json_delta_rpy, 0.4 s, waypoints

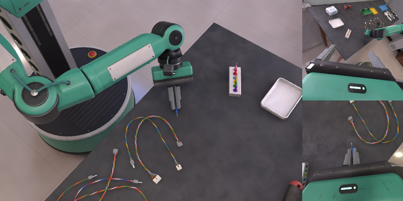R 651 -3 18, 42 -38 -82, -67 -74 0, 5. L 569 391 270, 43 -66 -62, -71 -67 23, 110. Camera 934 -374 853, -36 35 -87, 77 64 -6

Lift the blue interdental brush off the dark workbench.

{"right": {"position": {"x": -1.0, "y": 0.4, "z": -1.8}, "rotation": {"roll": 0.1, "pitch": -0.1, "yaw": -0.7}, "grip": 0.18}, "left": {"position": {"x": -0.1, "y": 0.0, "z": 0.0}, "rotation": {"roll": 0.1, "pitch": -0.1, "yaw": 0.0}}}
